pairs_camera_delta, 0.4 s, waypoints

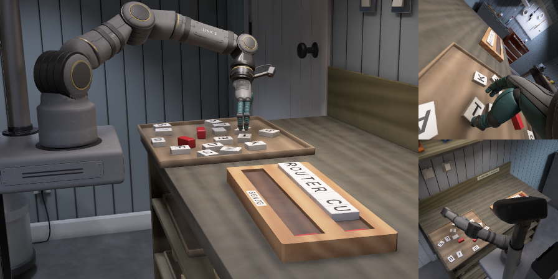R 96 -42 1552, 3 97 23, -16 23 -96, 55, tips 13 6 105, 18 73 105, 4 73 105. Base. Camera 369, -3 -97 -23

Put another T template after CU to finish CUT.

position x=-1 y=+27 z=+10 rotation rx=-0.1 ry=-0.5 rz=-0.1 grip=-1 thumb thumb_x=+0 thumb_y=+0 thumb_z=+0 index index_x=+0 index_y=+0 index_z=+0 middle middle_x=+0 middle_y=+0 middle_z=+0 | base forward=+0 left=+0 turn_left=+0.0
